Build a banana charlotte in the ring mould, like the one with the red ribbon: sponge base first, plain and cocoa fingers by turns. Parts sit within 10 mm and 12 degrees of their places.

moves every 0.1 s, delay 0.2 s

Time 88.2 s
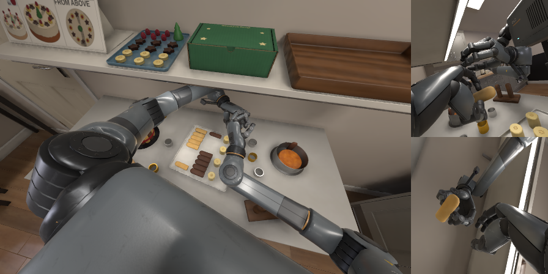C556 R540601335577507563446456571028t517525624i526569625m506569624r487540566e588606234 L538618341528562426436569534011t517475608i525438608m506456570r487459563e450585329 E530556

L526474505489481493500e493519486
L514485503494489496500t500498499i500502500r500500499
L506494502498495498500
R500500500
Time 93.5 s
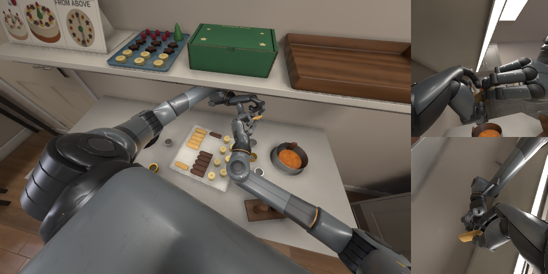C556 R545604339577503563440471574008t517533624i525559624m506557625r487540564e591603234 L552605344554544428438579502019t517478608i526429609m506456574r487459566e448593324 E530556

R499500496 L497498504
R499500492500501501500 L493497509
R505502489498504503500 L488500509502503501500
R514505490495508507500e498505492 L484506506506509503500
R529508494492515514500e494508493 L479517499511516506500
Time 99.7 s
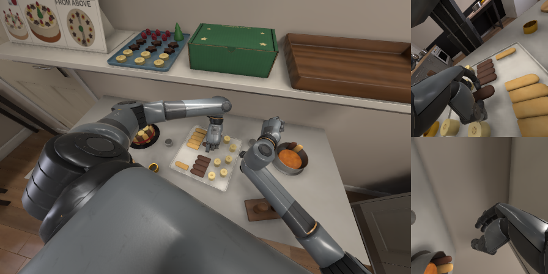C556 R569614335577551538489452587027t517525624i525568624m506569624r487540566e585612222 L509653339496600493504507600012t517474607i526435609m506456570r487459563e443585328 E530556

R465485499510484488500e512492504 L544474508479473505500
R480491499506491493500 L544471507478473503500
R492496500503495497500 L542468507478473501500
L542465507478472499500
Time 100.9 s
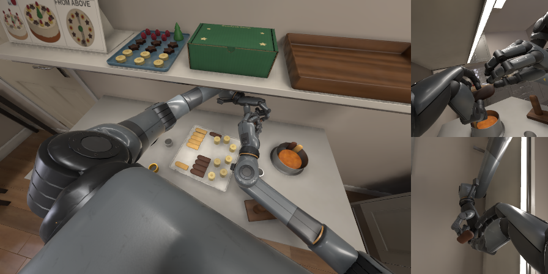C556 R549604335570523567452445568027t517525624i525568624m506569624r487540566e590608223 L560610344545557431434573518012t517474607i526435609m506456570r487459563e459589327 E530556

hold
hold
R502501502501500501500t500504500i500498500m500498500
R505501504t500503500i500499500m500499500
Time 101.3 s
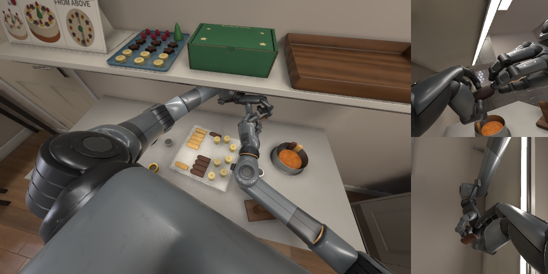C556 R549605335570523567452445568027t517525624i525568624m506569624r487540566e590608223 L561609344548555432435574515012t517474607i526435609m506456570r487459563e458589327 E530556

R508502508500501501500t500504499m500499500r500500498
R510503511500501502500t500501500i500497500m500497500r500500501
R508502509t500503500i500499500m500499500r500500499
R506501506t500502500r500500498
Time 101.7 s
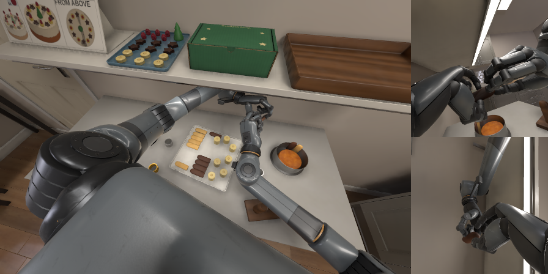C556 R552606339570524567455443568020t517529623i525566624m506566624r487540566e590608224 L561609344548555432435574515012t517474607i526435609m506456570r487459563e458589327 E530556

Rt500500499m500499500r500500501 L500500499
Rt500499500i500499500m500498500
Rr500500502
hold
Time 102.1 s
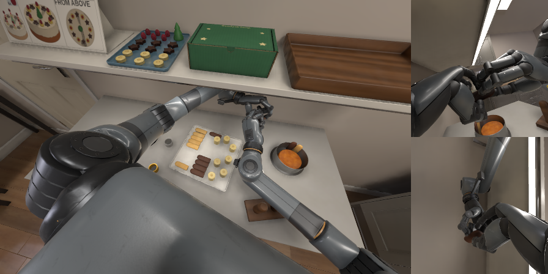C556 R553606340570524567455443568019t517530623i525566624m506565624r487540567e591607225 L561609344548556432435574515012t517474607i526435609m506456570r487459563e458590327 E530556

hold
Rt500502500i500498500m500498500
Rt500504500i500496500m500495500
Rt500504500i500496500
Rt500504500i500496500m500495500
Rt500504500i500496500m500495500
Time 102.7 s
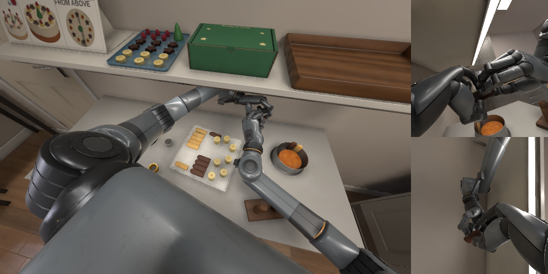C556 R553606340570524567455443568012t517532623i525562624m506561624r487540567e591607225 L561609344548556432435574515012t517474607i526435609m506456570r487459563e458590327 E530556

Rt500499500i500496500m500495500
Ri500495500m500501500
Rt500504499i500500499m500499499r500500499
Ri500501500r500500498
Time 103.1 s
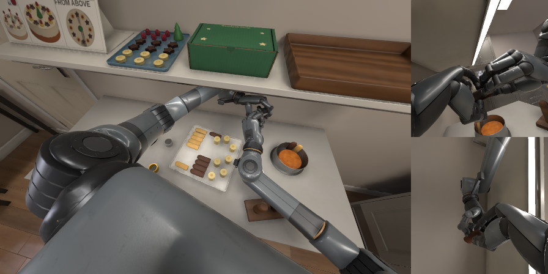C556 R553606340570524567454443568009t517531624i524557625m506558625r487540567e591607224 L561609344548556432435574515012t517474607i526435609m506456570r487459563e458590327 E530556

Rt500506499r500500497
Rt501504499
Ri500499499
Ri500498499m500498499
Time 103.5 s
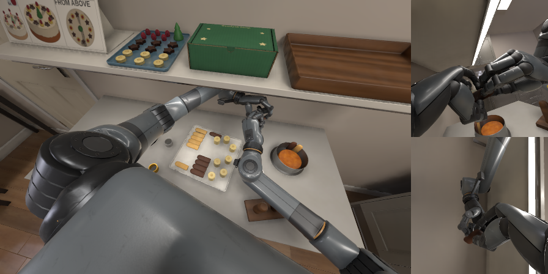C556 R553606340570524567455443568008t517534624i525559625m506558625r487540564e591607224 L561609344548556432435574515012t517474607i526435609m506456570r487459563e458590327 E530556

Li500502499
Li500501500
Lt500501500i500499500
Lt500502500i500498500
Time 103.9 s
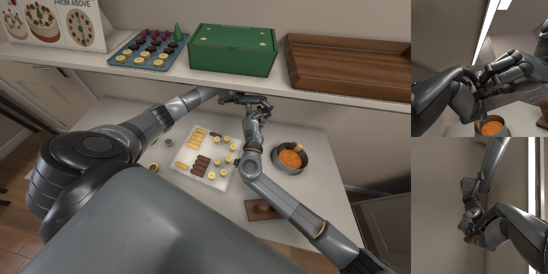C556 R553606340570524567455443568008t517534624i525559624m506558625r487540564e591607224 L561609344548556432435574515012t517474607i526435609m506456570r487459563e458590327 E530556

Lt500503500i500498500
Lt500503501i500497500
Lt500502500i500496500m500500501r500500501
Lm500500503r500500502
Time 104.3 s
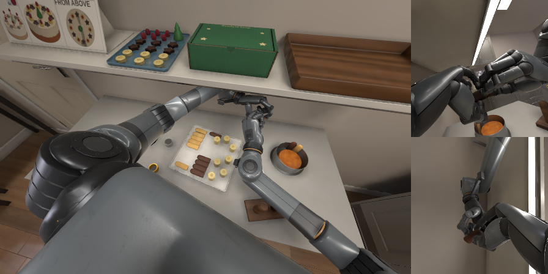C556 R553606340570524567454443568008t517534624i525559624m506558624r487540564e591607225 L561609344548556432435574515017t517478608i526432609m506456570r487459563e458590327 E530556

Lm500500503r500500503
Lm500500503r500500503
L500499501
R500500497 L497496505
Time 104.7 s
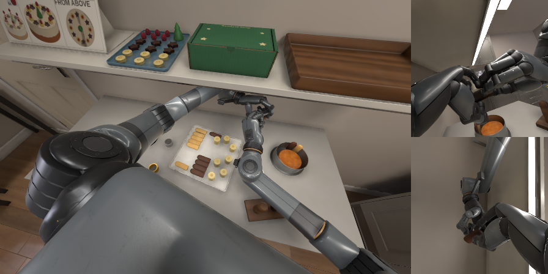C556 R553606340570524567455443568008t517534624i525559624m506558624r487540564e591607225 L561609344548556432435574515019t517478607i526429609m506456574r487460566e458590327 E530556

R499501494 L492493509500501500500
R501503490499503502500 L485499507503504502500
R507505488497507505500 L477509500506509504500
R519507491493513510500 L466522491509515505500e493493504
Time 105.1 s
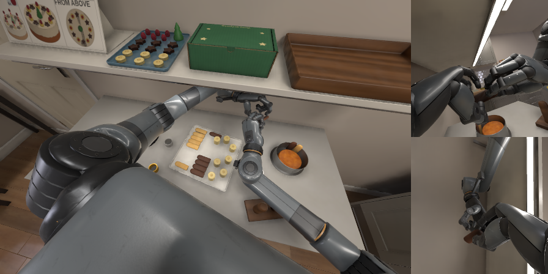C556 R554607337572527565458443570008t517534624i525559624m506558624r487540564e590608223 L556609347543559432434573520019t517478607i526429609m506456574r487459566e457588328 E530556

R531508495491520515500 L456532484513521506500
R537510497491524518500e478512504 L451536481515523506500
R540512497492525521500e477511508 L450536480516524505500
R541512497494526522500e477510509 L449533479517525504500
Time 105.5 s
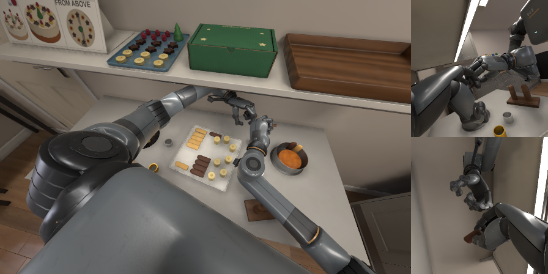C556 R568612333577551538494446584008t517534624i525559624m506558624r487540564e583613221 L536623341518574436440560552019t517478607i526429609m506456574r487459566e453586329 E530556

R543512496496526523500t499503500i500499500r500501499e478507512 L448531478517525503500
R543512496498526523500 L448529478517524501500
R543512496501526522500 L449528478517524499500
R544512495503526522500e493499514 L448526477517525497500
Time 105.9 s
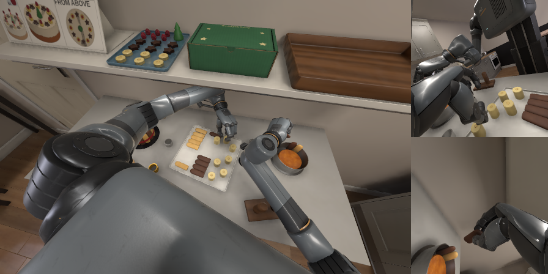C556 R584617331566574510537456581008t516534624i525559625m506558624r487541563e574616226 L515635333498587452459544580019t517478607i526429609m506456574r487459566e441586327 E530556

R545512495506526522500e502495513 L447524477517525496500
R545512494509525521500e503495510 L447522477516524495500
R544513493510525520500e507495507 L447520477515524493500
R542512493511524518500e507496506 L448518478514523492500
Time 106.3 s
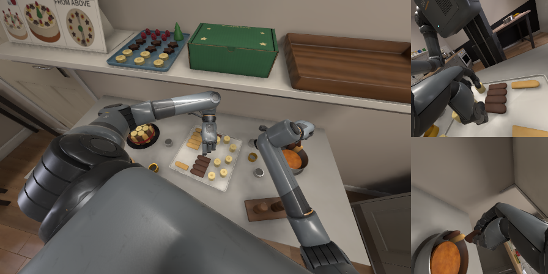C556 R604625328535594497581472552008t516534624i525559625m506558624r487541563e573615231 L489648324491598481499519598019t517478607i526429609m506456574r487459566e423584322 E530556

R537510494512522515500e502498504 L453515480512521492500
R525507496509515509500 L467509486508515494500
R514504497505508505500 L481505492504509497500
R506502499 L493502497502503499500
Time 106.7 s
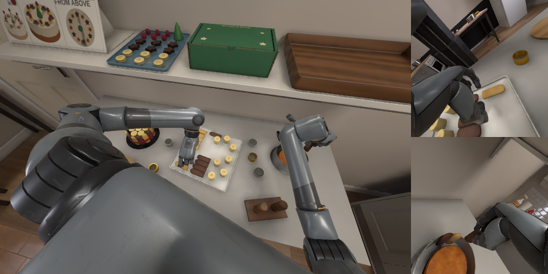C556 R617629326516599504596484524008t516534624i525559625m506558624r487541563e575614233 L472653318499600498526502596019t517478607i526429609m506456574r487459566e407576315 E530556

R502501500500501500500
L500500501500500500500
Rt501504499
hold
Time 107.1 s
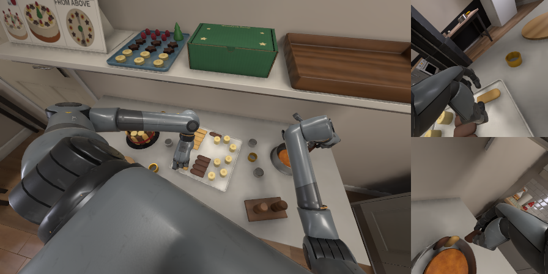C556 R618629326515599504596485522008t516534624i525559625m506558624r487541563e574614233 L471653317500600499528501596019t517478607i526429609m506456574r487459566e405574313 E530556

hold
R501503500500500501500 L501503499
R501508500501501502500e505499497 L500508498
R501514499501501503500e505499496 L499516497500499500500
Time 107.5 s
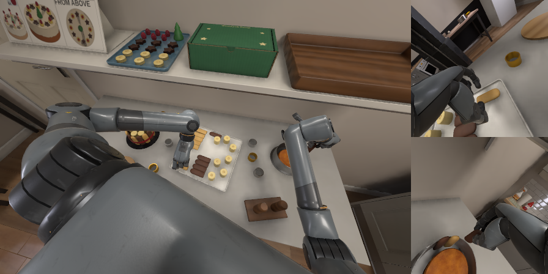C556 R618629326515599504596485522008t517534624i525559625m506558624r487541563e574614233 L471654317500600499528501596019t517478607i526429609m506456574r487459566e405575314 E530556

R502518499500501504500e505499496 L499521497501498500500
R503518500e504500497 L499518497
R504516501e502500497 L499511498500499500500
R503516501 L500506500
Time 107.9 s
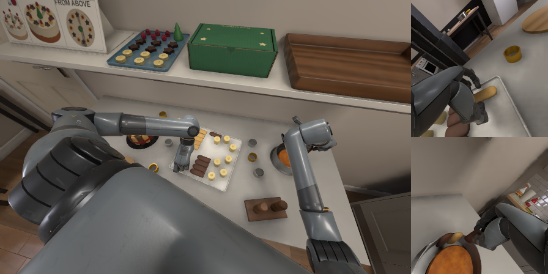C556 R619637326510599505597489520008t517534624i525559625m506558624r487541563e577613231 L471662316499600499526501597019t517478607i526429609m506456574r487459566e406578312 E530556

R502515502501500501500 L502502503
R502515502500500503500 L504500507
R502515502499500504500 L505501511498500500500
R502512502499500504500 L504501509497500501500
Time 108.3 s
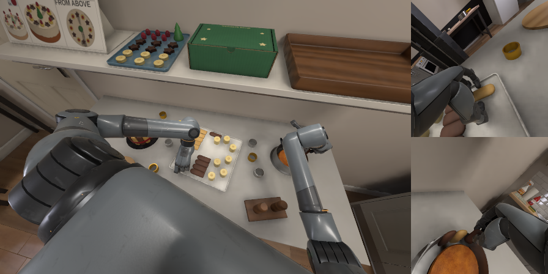C556 R620644327507600504598492520008t517534624i525559625m506558624r487541563e576614231 L472663318499600499526501597019t517478607i526429609m506456574r487459566e407580313 E530556

R501508501499500504500 L502500504497500502500
R500504500 L500501499495500503500
L499501497494500503500
R500501500 L499501498496500502500
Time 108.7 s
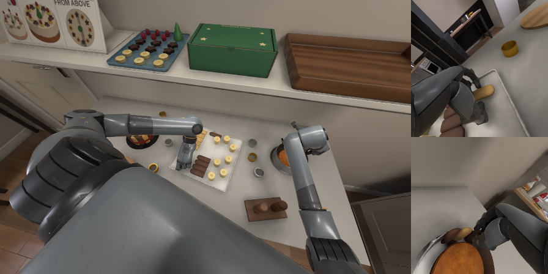C556 R620647327503600503598496520008t517534624i525559625m506558624r487541563e576613232 L472664319497600493525507596019t517478607i526429609m506456574r487459566e411582314 E530556

hold
hold
Lt500500501
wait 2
Rt500502499m500499500 L499502500505503497500t500495500i499505499
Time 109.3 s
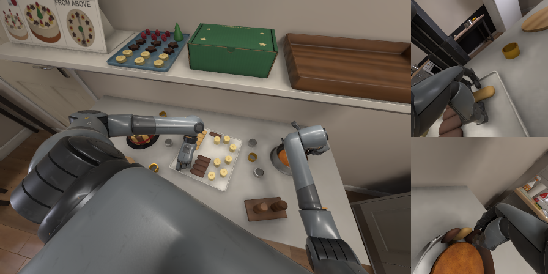C556 R620647327503600503598496520008t517534624i525559625m506558624r487541563e576613232 L472664319495599490525511596018t517478607i526429609m506456574r487459566e412583315 E530556

Rt500501500i500499500m500499500 L498503500510505495500
Rt500499500i500501500m500501500 L498502499508504496500i499505500
Rt500498500i500502500m500502500 L500501499i499505500
Rt500498500i500503500m500503500 Lt501502500i500501500
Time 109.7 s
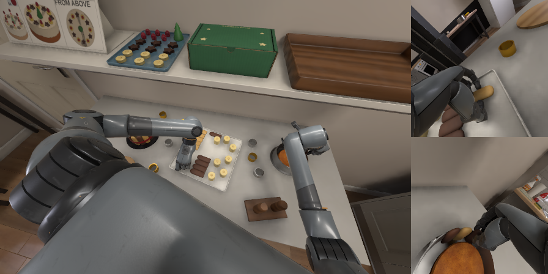C556 R620647327503600503598496520010t517533624i525560625m506558624r487541563e576613233 L472664319500600500531500595012t517474607i526434609m506456574r487459566e409581314 E530556

R500499500t500497500i500504500m500504500 Lm500500498r500500498
R500492500t500492500i501508500m500511501r500500501 Lt501499499i500502499m500500497r500500497
R500484501m500508501r500499503 Lt500497500
R496480501500497499500t500496500 Lm500500498r500500498
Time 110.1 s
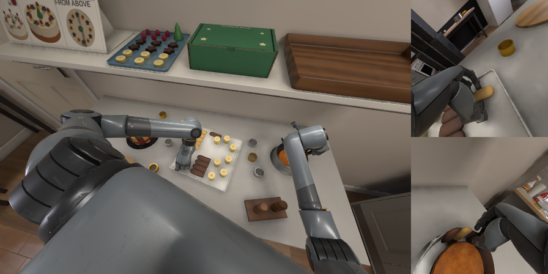C556 R620645327503600503598496520022t517527624i525566625m506566624r487541564e576613232 L472664319500600500531500595013t518475607i526435608m506456572r487459564e408581313 E530556

R489481502498493497500i500501500m500501500 Lt500499500
R474483504496486492500r500500501 L500499500m500500499
R461484506495478487500e503503489 L500496500m500500499
R453484506496473484500e505503484 L499487500
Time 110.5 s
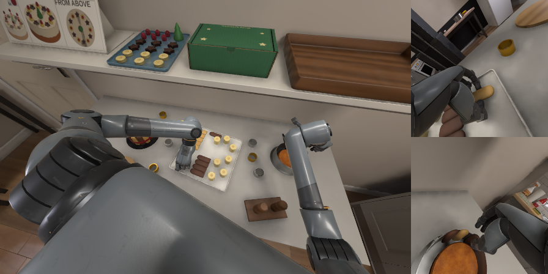C556 R614638328509600501594491532027t517525624i526569625m506568625r487540566e576613232 L472664319500600500531500595012t518474607i526435609m506456571r487459563e408581313 E530556

R449484506497470482500t500500499e506503484 L500478500
R448484505499469482500e508502484 L504478501500498501500e498488506
R448484505501470482500e510500484 L511482503499494503500
R449484506504470483500e512497485 L527484509498485508500
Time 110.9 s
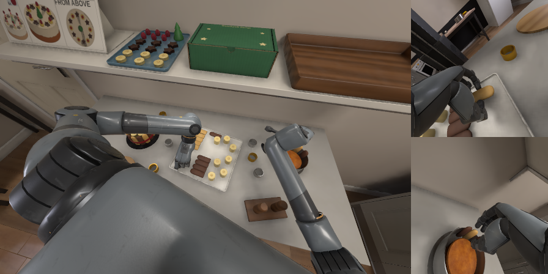C556 R591629331537593508562469572027t517525623i525569625m506568625r487540566e579614225 L473656320499600500528500596012t518474608i526435609m506456570r487459563e407576315 E530556

R449484506506469483500e515495485 L543485513496477512500
R451485505508469484500e517494486 L553484517494472514500
R452485504509470485500e518492488 L558483519492469515500
R455485504510471487500e518490491 L558483519490468514500
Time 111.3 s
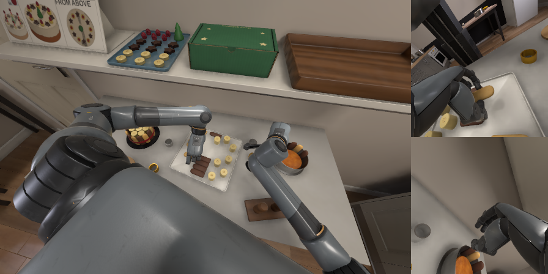C556 R572623334549581533520453586027t517525623i525569625m506568625r487540566e585613219 L489649324485599492498508600012t518474608i526435609m506456570r487459563e421583321 E530556

R458486504511473489500e517490493 L557483519489468513500
R470491502508481493500e512493496 L556483519487468511500
R484495502505489497500 L555484519486468509500
R494498502 L554485520486468507500
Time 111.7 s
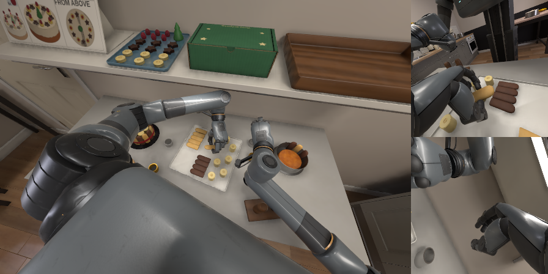C556 R553617336544565562479441578027t517525623i525569625m506568625r487540566e591609216 L517640332476589461445520581012t518474608i526435609m506456570r487459563e442587327 E530556

L553485520485468506500
L553485519484467504500
L552485519484467502500
R500499500 L549485519485469499500
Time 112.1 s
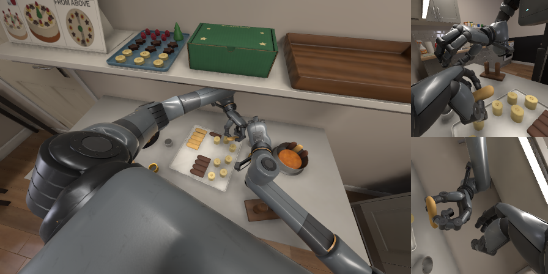C556 R552616336542565563477440577027t517525623i525569625m506568625r487540566e592609216 L538634338490576436415527546012t518474608i526435609m506456570r487459563e457587328 E530556

L547484517486471497500
L532490512490480499500e503501497
L516496507495488499500
L506499504499494499500
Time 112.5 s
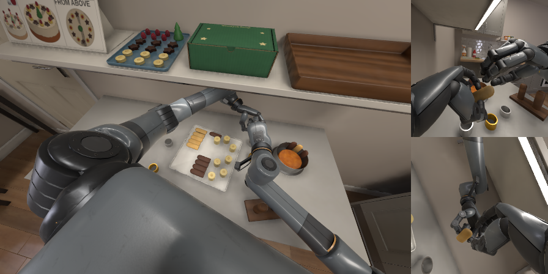C556 R552616336542565563477440577027t517525623i526569625m506568625r487540566e592609216 L559627344520560423406533502012t517475608i526435609m506456570r487459563e462589327 E530556

hold
hold
hold
hold
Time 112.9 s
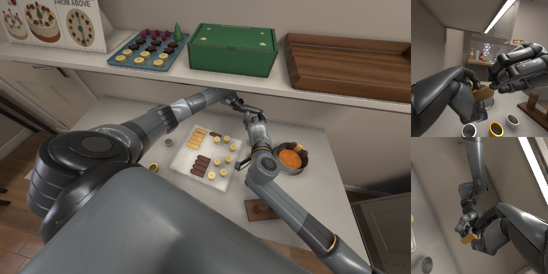C556 R552616336542565563477440577027t517525623i526569625m506568625r487540566e592609216 L560627345523560424406534498012t517475608i526435609m506456570r487459563e462589326 E530556

R501502502500500499500t500504500i500496500m500496500
R502504504499500498500t500503500i500497500m500498500r500500499
R504507508t500501500i500497500m500498500r500500501
R506509510499500499500t501500500m500499500
R505508508t500502499i500498499m500498499r500500499
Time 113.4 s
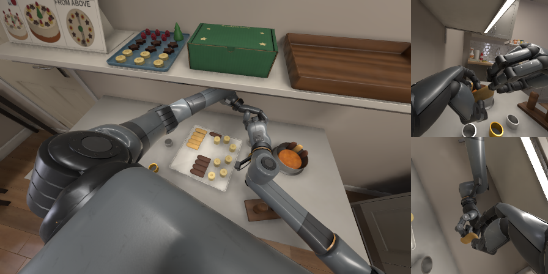C556 R553618338544564563476441577022t517527623i525566625m506566625r487540566e592608217 L560627345523560424406534498012t517475608i526435609m506456570r487459563e461590326 E530556

R503505505t500499500i500499500m500499500r500500499
R501502503t500502500i500498500m500499500r500500499
Rt500501500i500499500m500499500r500500498
Rt500502500
